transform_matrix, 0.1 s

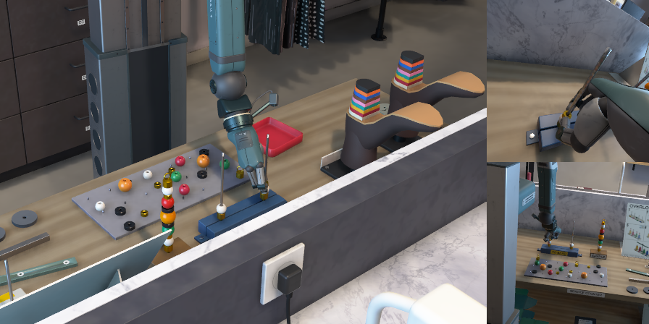R 631 -23 56, 17 30 -94, 87 -50 0, 4, tips 18 33 106, 18 60 108, 6 45 63. Base. Camera 1838 -828 1048, -72 44 -54, 50 86 4
matrix: 0.471 0.865 0.171 0.631 0.811 -0.502 0.300 -0.023 0.346 -0.002 -0.938 0.056; gripper: 0.004; thumb: 0.018 0.033 0.106; index: 0.018 0.060 0.108; middle: 0.006 0.045 0.063
base: 0.000 0.000 0.000

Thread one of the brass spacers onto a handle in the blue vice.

matrix: 0.466 0.868 0.171 0.631 0.815 -0.496 0.299 -0.023 0.344 0.000 -0.939 0.055; gripper: 0.009; thumb: 0.018 0.029 0.106; index: 0.018 0.064 0.108
